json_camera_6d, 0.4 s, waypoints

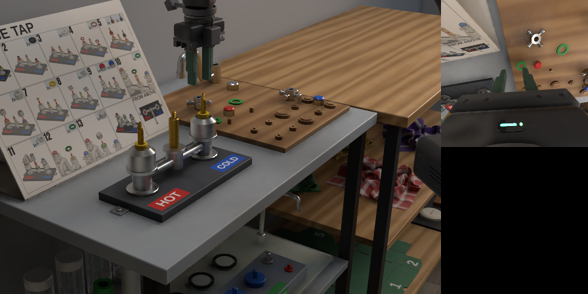R -45 -150 1426, -1 92 40, 65 -30 70, 35. Base. Camera 546, 1 -92 -40
{"arm": {"position": [-0.045, -0.150, 1.426], "rotation": [-0.763, -0.263, 0.591, 0.646, -0.295, 0.704], "gripper": 0.035}, "base": [0.000, 0.000, 0.000]}

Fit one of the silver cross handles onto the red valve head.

{"arm": {"position": [-0.051, -0.138, 1.524], "rotation": [-0.739, -0.277, 0.614, 0.674, -0.285, 0.682], "gripper": 0.035}, "base": [0.000, 0.000, 0.000]}
